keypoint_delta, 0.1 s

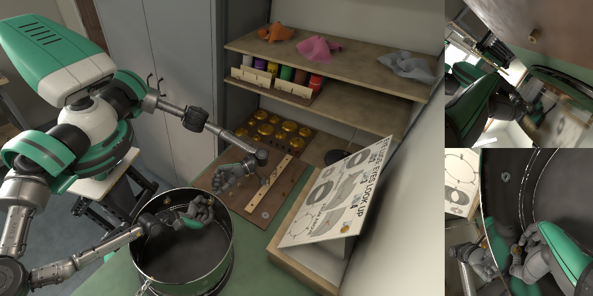R -47 721 498, 51 0 86, 51 81 -31, 10, tips 18 29 107, 18 65 108, 7 43 75, -10 40 66, -21 39 60. L -22 717 536, -51 1 -86, 78 -42 -46, 0, tips 16 -39 125, 16 -54 125, 7 -44 65, -10 -43 57, -22 -41 52. Base. Camera 833, 0 68 73, 100 0 0

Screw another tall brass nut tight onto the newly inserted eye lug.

R500500500504504498497498502t500505500i500495500m500500500r500501499l500500500 L499501500504496498497501502t501493498i501507498m500500500r500500499l500500500 B500500500
